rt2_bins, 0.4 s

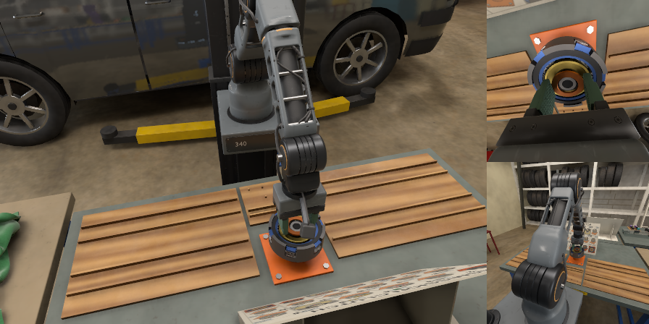R 535 38 108, 0 0 -100, 10 -100 0, 50. Base. Camera 989 -102 673, -77 5 -64, 11 99 -5

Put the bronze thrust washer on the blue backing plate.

0 128 128 124 128 128 128 93 128 128 128
